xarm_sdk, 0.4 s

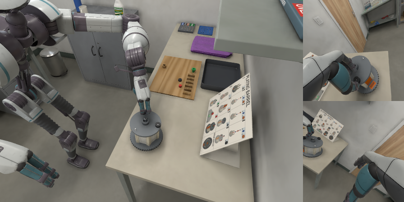R 515 -496 340, 0 0 -100, 100 0 0, 119, tips 21 -14 152, 30 130 154, 6 130 155. L 704 -46 178, -1 0 -100, -62 79 1, 32, tips 22 -32 153, 34 -84 155, 9 -84 155. Base. Camera 915 -585 844, -20 65 -73, 96 27 -2
right.set_servo_cartesian([514.9, -496.1, 339.7, 180.0, -0.1, 90.0])
right.set_gripper_position(850)
right.move_thumb(21.3, -13.6, 151.9)
right.move_index(30.0, 129.6, 153.6)
right.move_middle(5.7, 130.3, 154.5)
left.set_servo_cartesian([704.4, -46.0, 177.5, 179.5, -0.6, -141.8])
left.set_gripper_position(228)
left.move_thumb(21.6, -31.8, 153.4)
left.move_index(34.1, -84.1, 154.9)
left.move_middle(9.2, -83.9, 154.5)
base.move(0.0, 0.0, 0.0)

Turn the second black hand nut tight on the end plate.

right.set_servo_cartesian([515.3, -496.1, 339.6, 180.0, 0.0, 90.0])
right.move_index(30.0, 129.5, 153.6)
right.move_middle(5.7, 130.2, 154.5)
left.set_servo_cartesian([705.0, -46.1, 175.5, 179.6, -0.1, -106.5])
left.move_thumb(22.2, -32.4, 152.6)
left.move_index(34.0, -84.1, 154.4)
left.move_middle(9.2, -83.8, 154.7)
base.move(0.1, 0.0, 0.0)
